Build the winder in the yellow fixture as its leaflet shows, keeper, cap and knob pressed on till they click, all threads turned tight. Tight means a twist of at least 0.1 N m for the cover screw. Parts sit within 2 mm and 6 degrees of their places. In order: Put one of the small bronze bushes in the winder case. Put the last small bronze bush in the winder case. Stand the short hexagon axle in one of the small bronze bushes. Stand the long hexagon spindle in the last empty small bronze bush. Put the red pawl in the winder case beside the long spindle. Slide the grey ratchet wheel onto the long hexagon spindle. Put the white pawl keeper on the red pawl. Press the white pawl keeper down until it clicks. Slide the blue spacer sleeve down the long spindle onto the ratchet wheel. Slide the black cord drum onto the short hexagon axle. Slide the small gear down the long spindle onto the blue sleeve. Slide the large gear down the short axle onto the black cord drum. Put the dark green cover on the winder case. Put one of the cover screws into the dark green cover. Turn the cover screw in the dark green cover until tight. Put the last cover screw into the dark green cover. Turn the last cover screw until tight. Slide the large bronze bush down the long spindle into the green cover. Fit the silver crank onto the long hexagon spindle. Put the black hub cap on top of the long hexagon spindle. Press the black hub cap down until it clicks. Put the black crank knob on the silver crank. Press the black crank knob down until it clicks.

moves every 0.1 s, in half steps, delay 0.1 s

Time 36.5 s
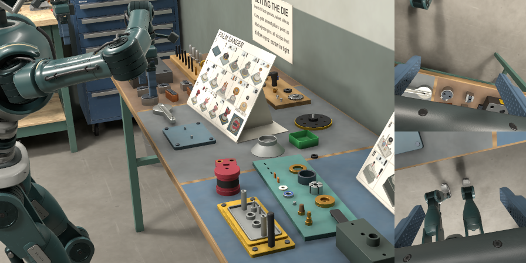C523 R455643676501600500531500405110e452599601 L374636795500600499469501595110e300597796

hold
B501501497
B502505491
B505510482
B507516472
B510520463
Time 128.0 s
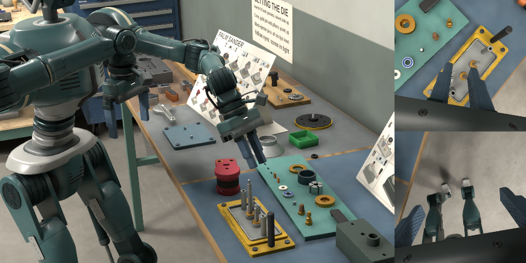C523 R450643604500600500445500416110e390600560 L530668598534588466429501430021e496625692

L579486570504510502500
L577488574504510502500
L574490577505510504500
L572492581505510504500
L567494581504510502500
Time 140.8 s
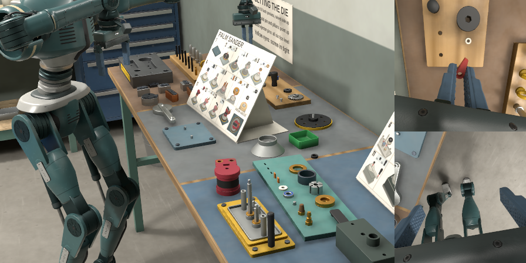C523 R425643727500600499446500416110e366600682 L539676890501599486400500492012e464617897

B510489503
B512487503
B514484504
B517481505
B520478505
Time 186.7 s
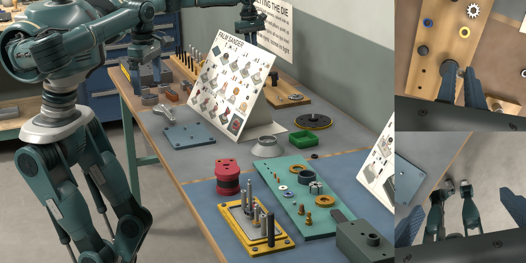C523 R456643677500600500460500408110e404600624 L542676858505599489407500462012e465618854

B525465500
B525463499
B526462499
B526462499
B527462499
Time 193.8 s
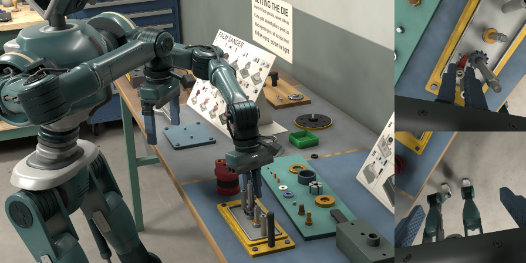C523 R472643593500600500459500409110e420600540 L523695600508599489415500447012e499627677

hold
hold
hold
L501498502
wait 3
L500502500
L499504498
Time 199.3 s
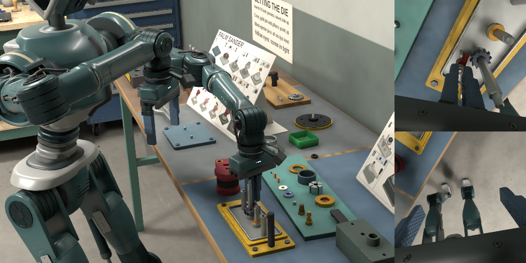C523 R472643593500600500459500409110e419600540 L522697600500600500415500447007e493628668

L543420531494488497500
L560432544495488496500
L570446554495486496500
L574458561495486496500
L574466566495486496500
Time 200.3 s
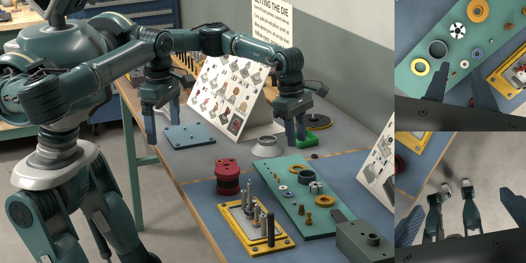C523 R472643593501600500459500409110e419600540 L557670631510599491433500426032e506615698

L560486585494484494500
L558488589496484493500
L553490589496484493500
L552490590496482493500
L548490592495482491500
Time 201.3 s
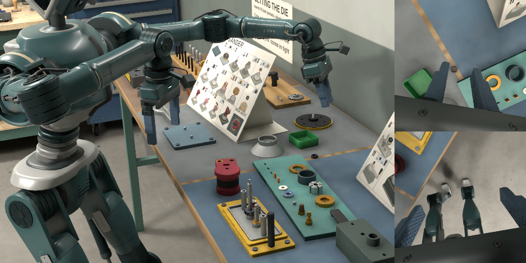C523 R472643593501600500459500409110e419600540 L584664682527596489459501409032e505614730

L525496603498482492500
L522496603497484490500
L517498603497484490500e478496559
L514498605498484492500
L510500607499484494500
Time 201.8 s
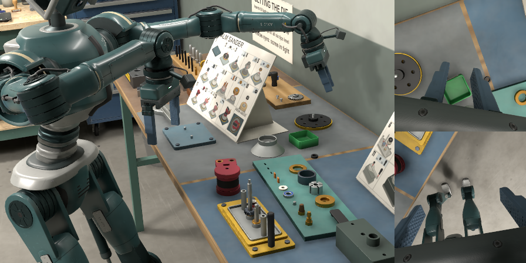C523 R472643593500600500459500409110e419600540 L590663708536593491473501404032e501614743

L506502607499484494500
L503500606500484491500
L500500604500484491500
L493502605499486494500
L491504604499486494500
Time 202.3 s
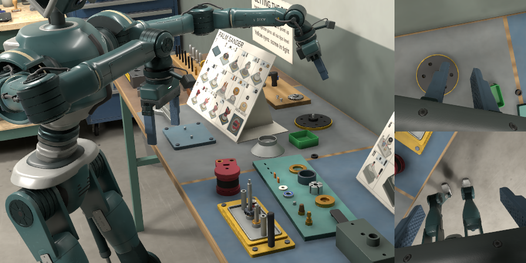C523 R471643593500600500459500409110e419599540 L591663737543590496488501401032e494615756

L487506606500486493500
L484508601500486493500
L483514591500488493500
L484522573500490496500
L491530544
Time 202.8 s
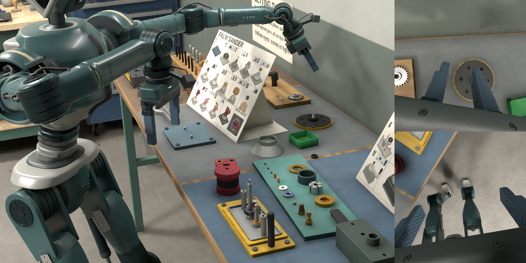C523 R471643593501600500459500409110e419599540 L588665765549587501500501400032e485617767

L497534515
L498522501502500499500
hold
L500500500
hold
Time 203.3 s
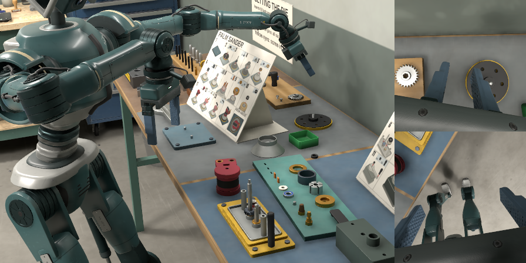C523 R471643593501600500459500409110e419599540 L586671771550586503503501400032e483618768

hold
B498502500
B495506500
B492511500
L499500503 B489516500
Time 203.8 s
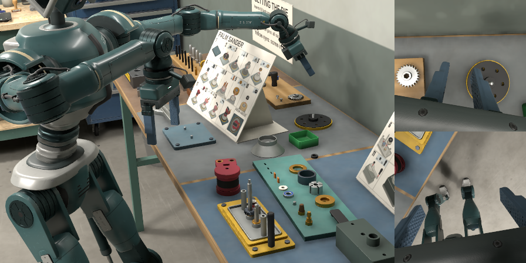C523 R471643594500600500459500409110e419599541 L586671772550587503503501400032e483618770

B486520500
B483523500
B480526500
B478530499
B476532499
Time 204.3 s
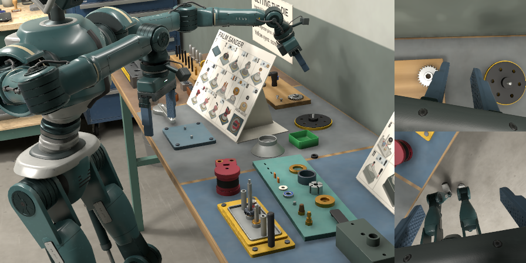C523 R468643608500600500459500409110e416599555 L583671785550587503503501400032e480618783

B475534500
B474535500
B473537500
B472537500
B472537500
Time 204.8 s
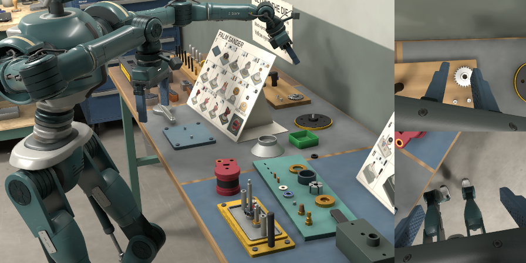C523 R462643634500600500459500409110e410599583 L577671811550587502503501400032e474618811

B473537500
B474536499
B475534499
B477532500
B478529500
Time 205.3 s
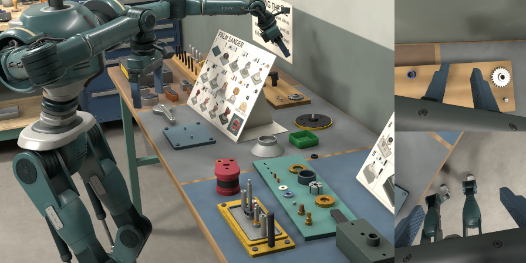C523 R457643655500600500459500409110e405599602 L572671832550587502503501400032e470618830

B481526500
B483523500
B486519500
B489515500
B492510500
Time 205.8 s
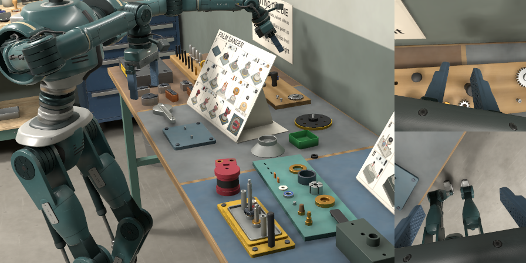C523 R453643672500600500459500409110e401599619 L569671849550587502503501400032e466618847

B495506500
hold
hold
L498516504
L496532509
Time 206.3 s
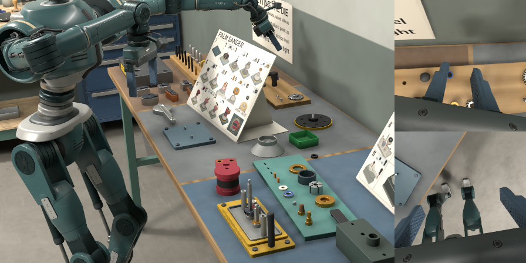C523 R453643675501600500459500409110e400599622 L568671852550587502503501400032e465618850

L493554516
L492570514500498500500
L495576507
L499570503
L498556501
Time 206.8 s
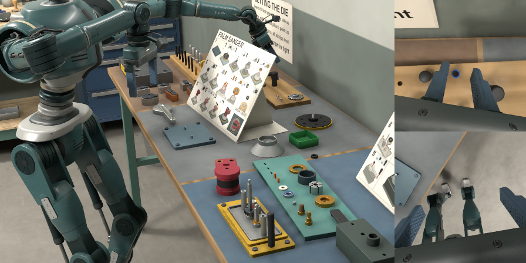C523 R453643675501600500459500409110e400599622 L566686855550587503503501400032e465623850

L498536501
L500518500
hold
hold
hold
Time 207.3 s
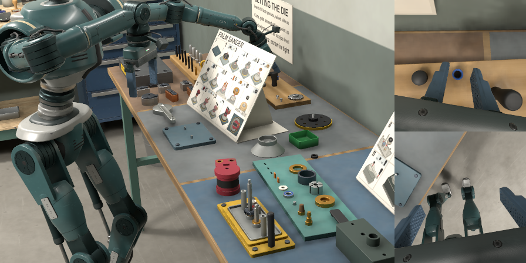C523 R453643675500600500459500409110e400599622 L566695855550587503503501400032e466626848

L500514500
L500526500
L500528500
L500522500500498500500
L500514500
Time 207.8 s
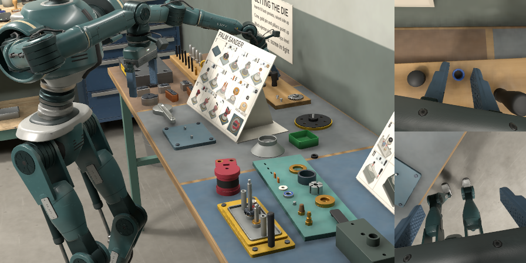C523 R453643675500600500459500409110e400599622 L566700855550587503503501400032e467628847

L500506500
hold
hold
L500500500500500500468
hold
hold
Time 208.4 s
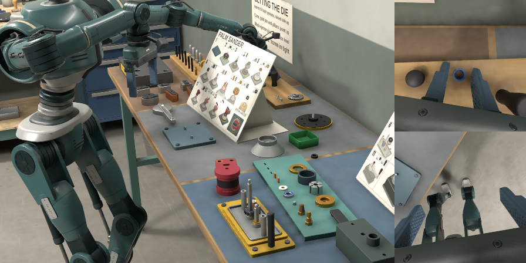C523 R453643675500600500459500409110e400599622 L566701855550587503504501400027e468629846

hold
hold
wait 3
L500482500
L500462500
L500442500
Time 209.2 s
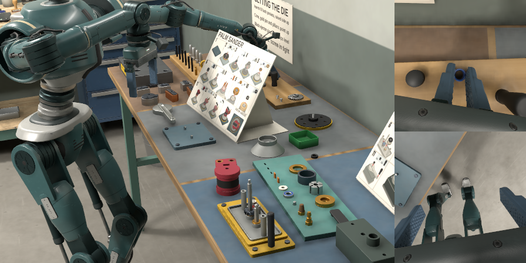C523 R453643675500600500459500409110e400599622 L566699855550587503504501400016e467627847

L500428500
L500420500
L500418500
L500422500
L502426499
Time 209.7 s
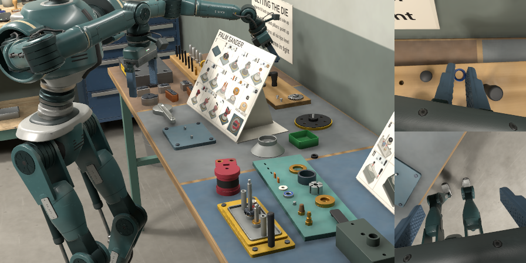C523 R453643675500600500459500409110e400599622 L566678855550587503504501400016e464620851

L500442500
L501460502
L501478502
hold
hold
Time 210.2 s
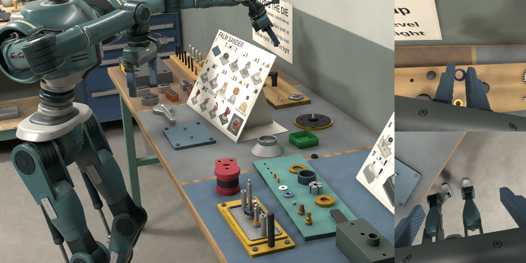C523 R453643675500600500459500409110e400599622 L566666855550587503504501400016e464618852

hold
hold
hold
L500502500
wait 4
B503496500
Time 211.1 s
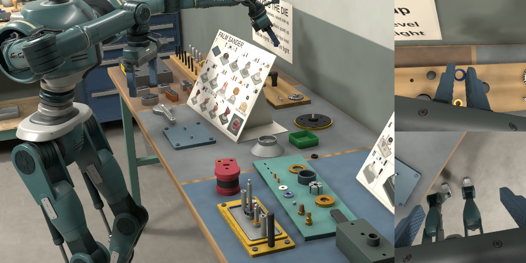C523 R453643675500600500459500409110e400599622 L566667855550587503504501400016e463618852

B507491500
B510486500
B513482501
B516478501
B519475501
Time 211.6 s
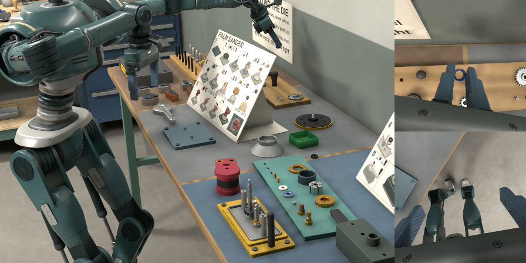C523 R455643666501600499459500409110e403599613 L568667846550587503504501400016e465618842

B521472500
B524469500
B525466501
B527464501
B527463501
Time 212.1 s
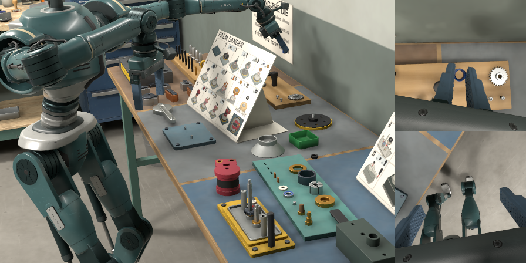C523 R459643647500600500459500409110e407599596 L572667828550587503505501400016e469618826

B527463501
B528463501
B528464501
B526465501
B525466501
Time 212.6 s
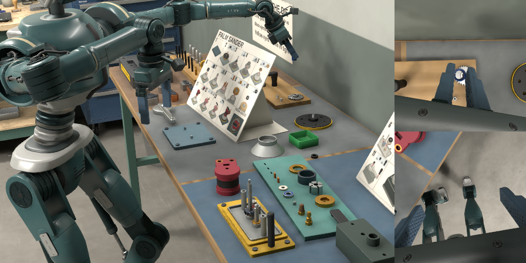C523 R466643623500600500460500408110e413599572 L578667803550587504505501400016e475618802

B524468501
B521471500
B519475500
B516478501
B513482501
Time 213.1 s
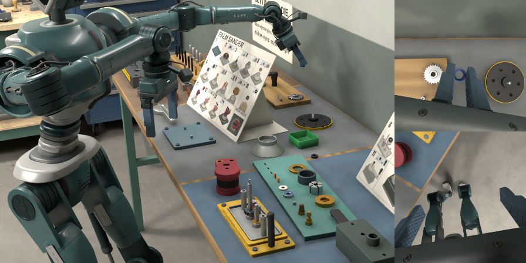C523 R470643603501600500460500408110e418599551 L582667784550587504505502400016e479618781

B511486500
B508490500
B504495500
hold
hold
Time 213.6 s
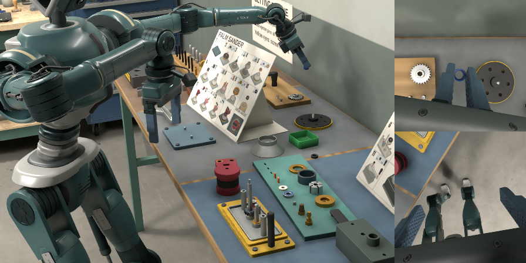C523 R472643596500600500460500408110e420599543 L584667777550587504505502400016e481618773

hold
hold
hold
hold
L508500477500504500500
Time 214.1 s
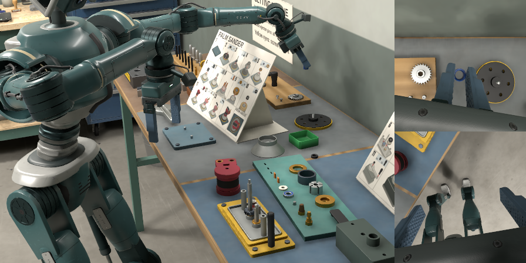C523 R472643597500600500460500408110e420599543 L584667778550587504505501400016e481618773

L516500452500508500500
L521500424500514500500
L524500405500518500500
L525500394500520500500
L521500391500520500500
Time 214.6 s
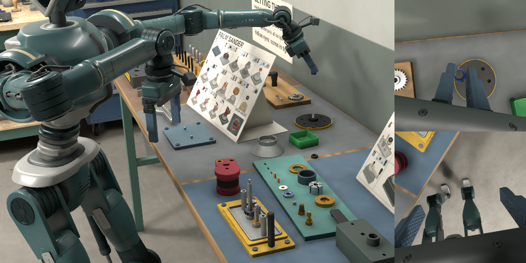C523 R472643597500600500460500408110e420599543 L589667756550587497492501400016e487619767

L515500390500522500500
L512500387500524500500
L510500388500524500500
L505500389498524501500
L499500390498524501500
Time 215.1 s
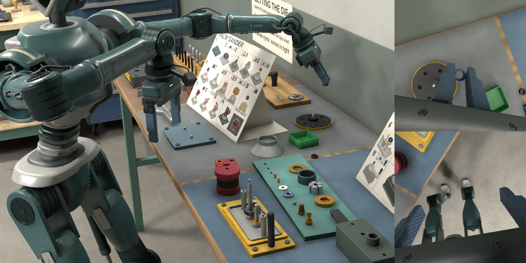C523 R472643597500600500460500408110e420599543 L593667729548587488473501404016e493619759

L494500388500524500500
L491500388500526500500e521498460
L488498390500526500500e519494461
L483500390500526500500
L480500392500526500500
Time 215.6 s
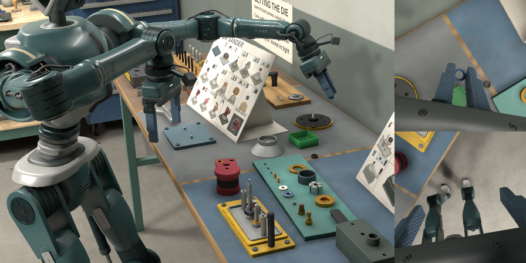C523 R472643597500600500460500408110e420599543 L590667699544587476451501413016e500619749

L474498390497528499500
L471500392498526501500
L467500394500526500500
L463500395500528500500
L458500398500528500500
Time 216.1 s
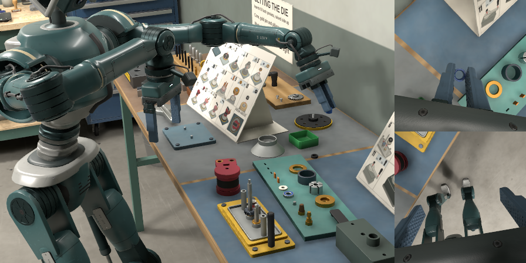C523 R472643597500600500460500408110e420599543 L582667669536587466430501428016e504620737

L454500400500526500500
L450500400500526500500
L447500404500526500500
L444500405498526501500
L439500406498526501500
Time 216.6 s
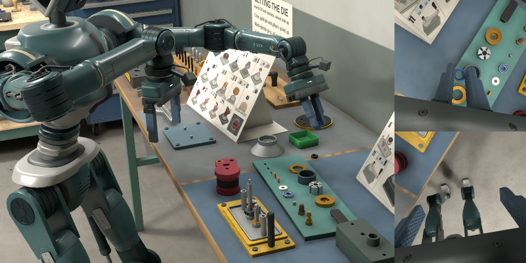C523 R472643597500600500460500408110e420599543 L569667641526587458414501448016e507621724

L434500409500524500500
L432500412500524500500
L431500415500524500500
L427502417500524500500
L422502420500524500500e496498452
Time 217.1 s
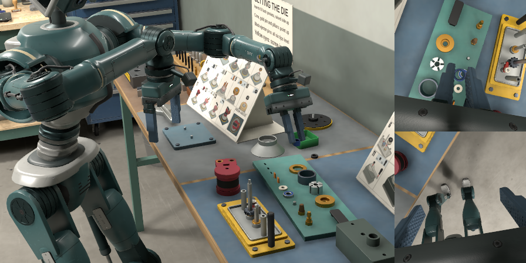C523 R472643597500600500460500408110e420599543 L551667617516587453405500469016e507622711

L420504424498522501500e496494452
L417504428498522501500e493498456
L415508431500520500500e490504455
L421512439500518500500
L430518450500516500500
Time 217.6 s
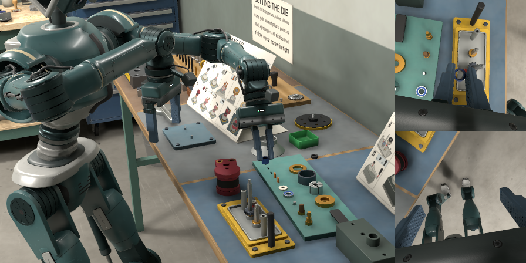C523 R472643597500600500460500408110e420600543 L528668597505587450401500490016e505622698

L455526470500510500500
L481530488500504500500
L496520498
hold
hold
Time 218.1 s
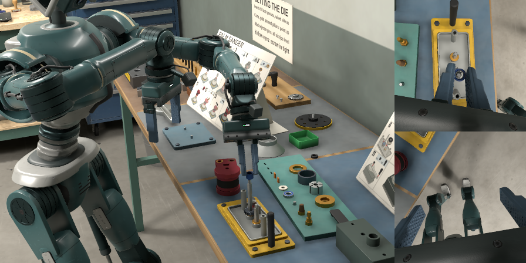C523 R472643597500600500460500408110e420599543 L520674591502587450400500496016e503625692

hold
L500500500
L498502501
L498508501
L500514500
L500516500
L500516500
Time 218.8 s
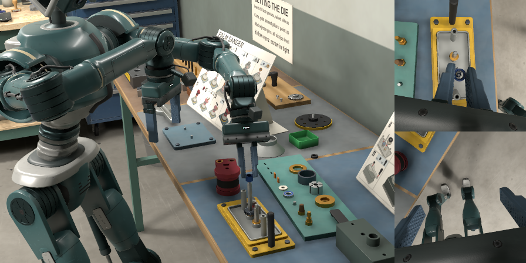C523 R472643597500600500460500408110e420599543 L519676591502587450400500496016e503626692

L500514500
L500512500
hold
L500502500
hold
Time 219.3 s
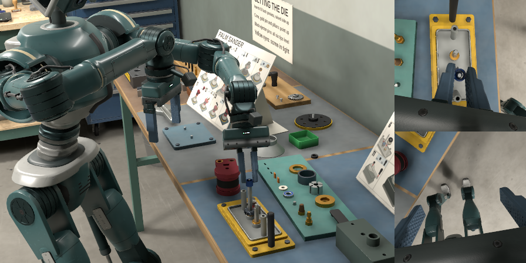C523 R472643597500600500460500408110e420599543 L519679591502587450400500496016e503627692

hold
L500516500
L500532500
L500546500
L500552500
L498552501
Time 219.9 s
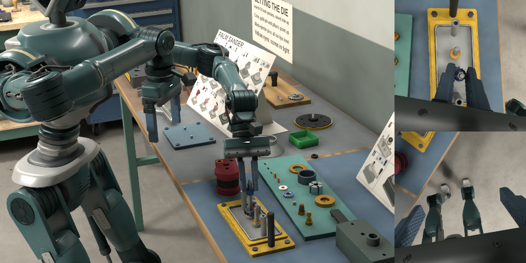C523 R472643597500600500460500408110e420599543 L519688591502587450400500496016e502632692

L500544500
L500532500
L500522500
L501512502
hold
